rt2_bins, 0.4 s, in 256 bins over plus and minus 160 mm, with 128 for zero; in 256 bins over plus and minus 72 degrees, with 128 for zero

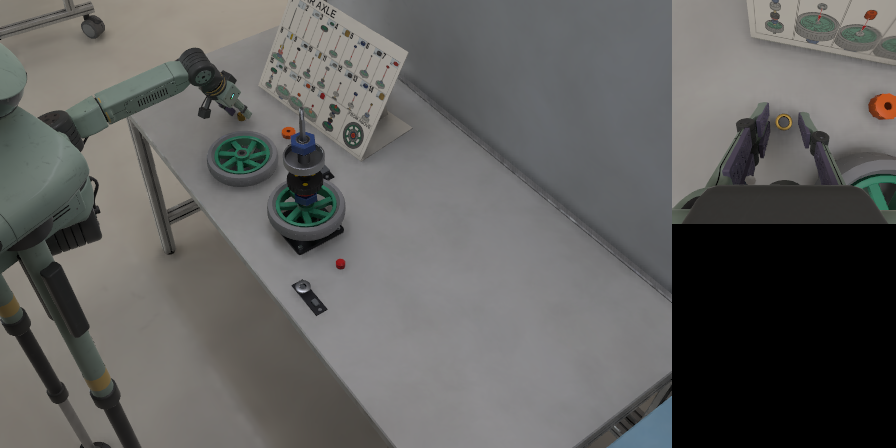R 883 193 34, 50 1 -87, 2 -100 0, 37. Base. Camera -209 -959 1334, 53 40 -75, 60 -80 0

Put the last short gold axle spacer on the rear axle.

0 128 128 124 128 128 128 176 128 128 128
